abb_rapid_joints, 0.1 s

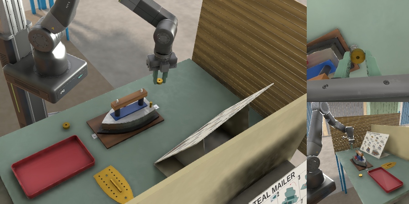R joints -15 38 81 0 62 -120, 575 72 123, -1 -1 -100, 70 71 -1, 27. Torso joints 460. Base. Camera 1009 -903 1036, -30 65 -70, 87 48 7
MoveAbsJ [-15.3,37.5,80.8,-0.3,62.0,-119.9], vmax, fine, tool0;
g_MoveTo 26.8;
Set_torso [460.1];
Set_base [0.0,0.0,0.0];

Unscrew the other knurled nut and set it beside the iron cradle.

MoveAbsJ [-17.7,42.4,81.6,0.2,55.7,-113.6], vmax, fine, tool0;
g_MoveTo 0.1;
